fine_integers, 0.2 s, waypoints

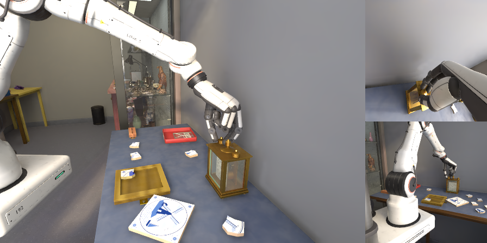R 733 160 158, 0 0 -100, 92 -38 0, 16, tips 22 47 177, 34 84 178, 9 85 179, -15 61 80, -31 60 73. Base. Camera 627 -439 398, -4 95 -30, 100 4 -1
73317,16042,15762,-26092,-17489,55,1599,2189,4720,17695,3438,8440,17790,901,8456,17933,-1474,6107,7957,-3135,5983,7251,0,0,0

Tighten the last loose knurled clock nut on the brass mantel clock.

73265,15976,15851,-24728,-19377,77,1909,2189,4520,17695,3413,8586,17800,901,8615,17917,-1509,6159,7916,-3068,5974,7251,2,0,0
